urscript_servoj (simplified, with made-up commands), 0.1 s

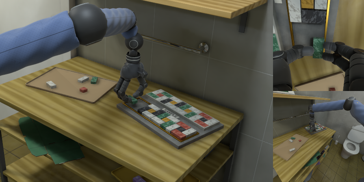R joints 113 33 -126 74 -74 25 -41, 928 -359 53, -1 0 -100, -98 18 1, 20, tips 0 -22 159, 15 20 160, -15 20 160. Torso joints 540. Base. Camera -149 -1284 793, 69 57 -44, 66 -75 5
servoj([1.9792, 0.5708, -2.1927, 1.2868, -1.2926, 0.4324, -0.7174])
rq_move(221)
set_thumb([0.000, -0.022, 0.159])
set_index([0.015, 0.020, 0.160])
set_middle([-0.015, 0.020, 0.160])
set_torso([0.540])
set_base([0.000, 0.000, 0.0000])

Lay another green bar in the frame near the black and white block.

servoj([1.9700, 0.5735, -2.1917, 1.2884, -1.2854, 0.4252, -0.7151])
rq_move(247)
set_thumb([0.000, -0.019, 0.157])
set_index([0.015, 0.017, 0.159])
set_middle([-0.015, 0.017, 0.159])
set_base([0.000, 0.000, 0.0003])
